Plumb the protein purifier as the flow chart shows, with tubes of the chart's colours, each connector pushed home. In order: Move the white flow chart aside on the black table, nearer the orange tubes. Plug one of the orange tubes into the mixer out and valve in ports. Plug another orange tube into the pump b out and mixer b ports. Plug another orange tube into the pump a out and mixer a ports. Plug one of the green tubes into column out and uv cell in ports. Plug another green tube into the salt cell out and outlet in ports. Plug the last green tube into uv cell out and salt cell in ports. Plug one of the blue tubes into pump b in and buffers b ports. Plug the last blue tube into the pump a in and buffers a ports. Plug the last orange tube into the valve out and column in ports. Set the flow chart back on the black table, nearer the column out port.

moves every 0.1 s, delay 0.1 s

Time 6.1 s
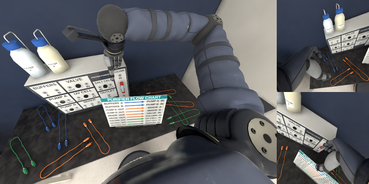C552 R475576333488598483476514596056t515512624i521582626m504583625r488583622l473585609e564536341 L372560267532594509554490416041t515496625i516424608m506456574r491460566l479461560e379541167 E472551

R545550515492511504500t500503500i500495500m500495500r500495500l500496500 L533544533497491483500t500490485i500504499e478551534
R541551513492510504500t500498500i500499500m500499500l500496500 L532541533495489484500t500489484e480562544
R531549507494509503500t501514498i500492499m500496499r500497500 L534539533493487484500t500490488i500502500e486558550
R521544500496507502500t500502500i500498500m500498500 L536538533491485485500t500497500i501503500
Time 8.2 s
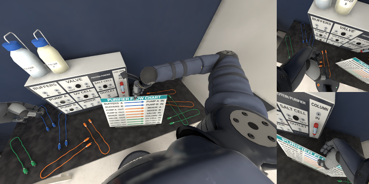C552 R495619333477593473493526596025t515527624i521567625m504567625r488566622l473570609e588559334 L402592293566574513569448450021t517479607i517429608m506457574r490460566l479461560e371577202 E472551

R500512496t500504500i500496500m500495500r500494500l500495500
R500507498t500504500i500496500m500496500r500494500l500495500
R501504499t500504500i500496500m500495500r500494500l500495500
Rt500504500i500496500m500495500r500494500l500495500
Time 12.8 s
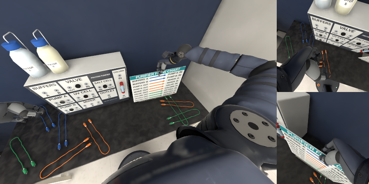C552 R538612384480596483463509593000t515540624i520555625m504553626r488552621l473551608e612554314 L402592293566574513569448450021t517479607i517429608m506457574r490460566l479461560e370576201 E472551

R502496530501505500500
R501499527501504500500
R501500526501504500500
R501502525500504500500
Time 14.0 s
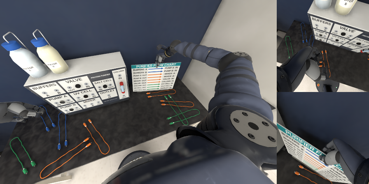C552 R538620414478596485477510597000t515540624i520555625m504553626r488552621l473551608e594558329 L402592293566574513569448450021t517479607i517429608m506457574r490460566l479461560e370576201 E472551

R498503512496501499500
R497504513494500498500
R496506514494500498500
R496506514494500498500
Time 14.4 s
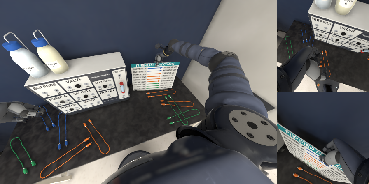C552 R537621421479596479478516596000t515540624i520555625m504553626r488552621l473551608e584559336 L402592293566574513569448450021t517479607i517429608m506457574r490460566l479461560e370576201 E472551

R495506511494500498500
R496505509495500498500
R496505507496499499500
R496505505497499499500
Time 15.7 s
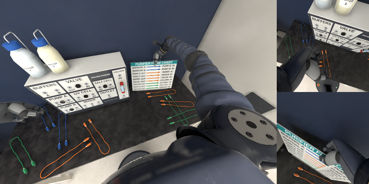C552 R536623427481593470478526594002t515538624i520557626m504555626r488553621l473552608e565562342 L402592293566574513569448450021t517479607i517429608m506457574r490460566l479461560e370576201 E472551

Rt500496500i500504500m500504500r500505500l500505500
Rt500489500i500512499m500513499r500511500l499515501
Rt500483500i501518499m500519499r500516501l499520501
Ri501513500m500514500r500515501
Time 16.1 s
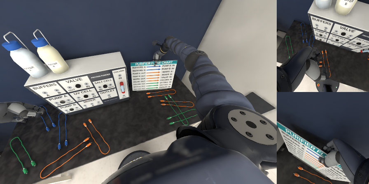C552 R536624427481593470478526594025t515528624i520568625m504568625r488565621l472567610e566562342 L402592293566574513569448450021t517479607i517429608m506457574r490460566l479461560e370576201 E472551

Rr499510500l500510500
hold
hold
Rr500501500
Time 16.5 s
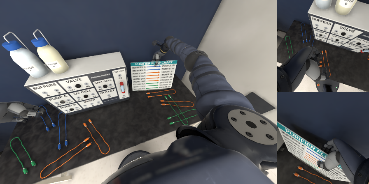C552 R536624427482593470478526594040t515520624i521575625m504574626r487575621l472577610e566562342 L402592293566574513569448450021t517479607i517429608m506457574r490460566l479461560e370576201 E472551

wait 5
R500499500
R500496501
R500491502
R499484504
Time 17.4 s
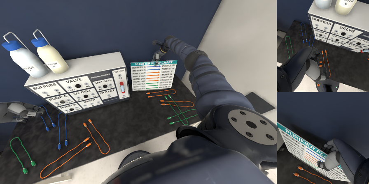C552 R536622427482593470478526594040t515519624i521575625m504574626r487575621l472577610e565561342 L402592293566574513569448450021t517479607i517429608m506457574r490460566l479461560e370576201 E472551

R499478506
R499475506
R499473507
R499477504
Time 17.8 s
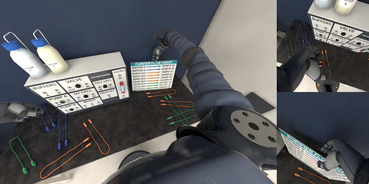C552 R535612430481593470478526594040t515519624i521575625m504574626r487575621l472577610e556557343 L402592293566574513569448450021t517479607i517429608m506457574r490460566l479461560e370576201 E472551

R498487501
hold
hold
hold
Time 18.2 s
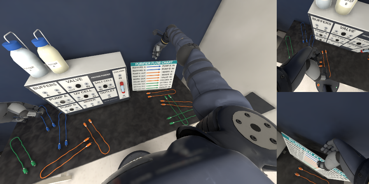C552 R535609430481593470478526594040t515519624i521575625m504574626r487575621l472577610e554555344 L402592293566574513569448450021t517479607i517429608m506457574r490460566l479461560e370576201 E472551

hold
R500501499500499498500
R501502498500498495500
R502503498499498491500
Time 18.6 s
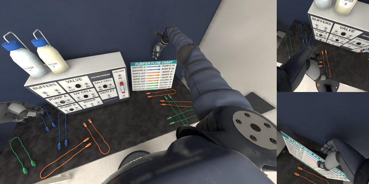C552 R536609430485594469478527594040t515519624i521575625m504574626r487575621l472577610e555555344 L402592293566574513569448450021t517479607i517429608m506457574r490460566l479461560e371576201 E472551

R503503497499498488500
R503503497499497485500
R505503497500496484500
R505501497500496483500
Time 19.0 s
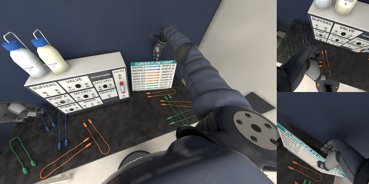C552 R538611429506595468480532593040t515519624i521575625m504574626r487575621l472577610e552554344 L402592293566574513569448450021t517479607i517429608m506457574r490460566l479461560e371576201 E472551

R507500498500497483500
R506499499501497483500
R507498499501497483500
R507496500501497483500e492494500 Le500500500
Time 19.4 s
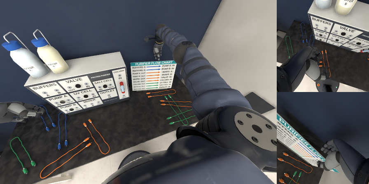C552 R542610429531590470485536592040t515519624i521575625m504574626r487575621l472577610e550553344 L402592293566574513569448450021t517479607i517429608m506457574r490460566l479461560e371576201 E472551

R507494501502497483500
R507493501502497483500
R507493501502497484500
R506492502502497486500
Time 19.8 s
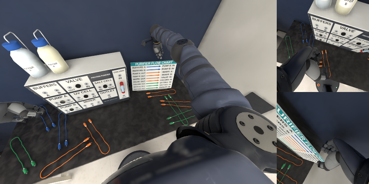C552 R546607429554580475490536593040t515519624i521575625m504574626r487575621l472577610e546551344 L402592293566574513569448450021t517479607i517429608m506457574r490460566l479461560e371576201 E472551

R505493502502498488500
R503495501502499491500
R502496500501499494500
hold
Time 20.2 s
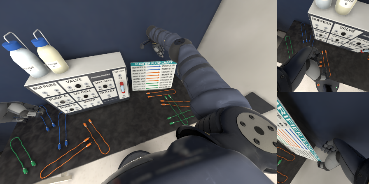C552 R548605430565573478492535593040t515519624i521575625m504574626r487575621l472577610e545550344 L402592293566574513569448450021t517479607i517429608m506457574r490460566l479461560e371576201 E472551

hold
R500500500
hold
R499500499
R497498494498501504500
R493496488496502508500
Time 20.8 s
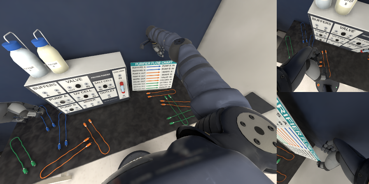C552 R548604429565573478492535593040t515519624i521575625m504574626r487575621l472577610e546550344 L402592293566574513569448450021t517479607i517429608m506457574r490460566l479461560e371576201 E472551

R488495479494504512500
R483493469492505516500e533481497
R478491459491507519500e541479493
R474489450490510522500
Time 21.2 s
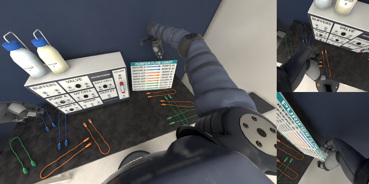C552 R541602419548581467490543590040t515519624i521575625m504574626r487575621l472577610e560542342 L402592293566574513569448450021t517479607i517429608m506457574r490460566l479461560e371576201 E472551

R473489446489511524500
R474490445489512524500
R476492444490514524500
R477492443491516524500
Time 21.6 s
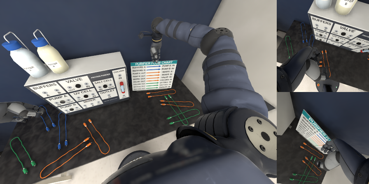C552 R528598395513585450488552585040t515519624i521575625m504574626r487575621l472577610e580541337 L402592293566574513569448450021t517479607i517429608m506457574r490460566l479461560e370576201 E472551

R478492443493516523500e546506477
R478493443494515521500e542505475
R477494443496515518500
R476494445499514515500
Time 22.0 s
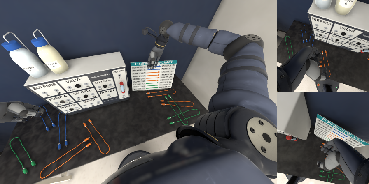C552 R518595371475579444490555583040t515519624i521575625m504574626r487575621l472577610e598544326 L402592293566574513569448450021t517479607i517429608m506457574r490460566l479461560e370576201 E472551

R478494452500511511500
R480495460501509508500
R484497470502507505500
R489498480501505503500
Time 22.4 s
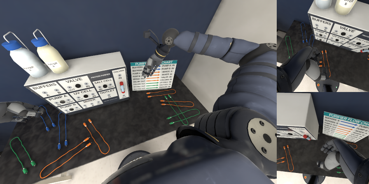C552 R508592352455575451495553585040t515519624i521575625m504574626r487575621l472577610e606546321 L402592293566574513569448450021t517479607i517429608m506457574r490460566l479461560e370576202 E472551

R494498490500502502500
R498499497
hold
R501500501500500500500
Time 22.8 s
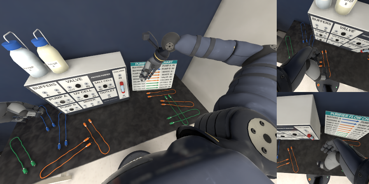C552 R506592348452574453497552585040t515519624i521575625m504574626r487575621l472577610e606546320 L402592293566574513569448450021t517479607i517429608m506457574r490460566l479461560e370576201 E472551

R500500500
Rt501496501i500504501m500496498r500499500
Rt500487502i498515502m501482487r500488495l501494499
Rt500477500i496524500m502471467r501473479l504477490
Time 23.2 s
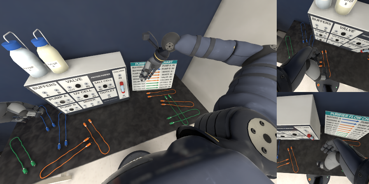C552 R506592348452574453497552585044t515514626i520581627m504567622r487571620l472576609e606546320 L402592293566574513569448450021t517479607i517429608m506457574r490460566l479461560e370576201 E472551

Rt500474498i495525497m502476458r503467455l507462470
Rt500481497m502489465r503480457l505471456
Rr501493472l502487464
Rm500500493l500499483
